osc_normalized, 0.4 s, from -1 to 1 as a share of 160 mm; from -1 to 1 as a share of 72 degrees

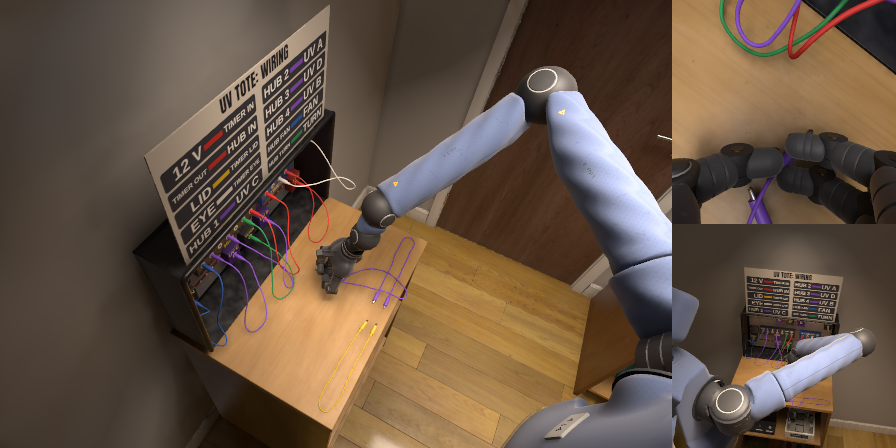R 772 -139 8, 31 20 -93, 78 -61 12, 0, tips 0 -12 157, 15 10 158, -15 5 159. Base. Camera 311 341 1132, 41 -45 -79, -68 -73 7

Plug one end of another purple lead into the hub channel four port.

[0.000, 0.000, 0.000, 0.000, 0.000, 0.000, 1.00, 0.000, -0.023, 0.021, 0.000, 0.016, 0.017, 0.000, 0.015, 0.019, 0.000, 0.000, 0.000]
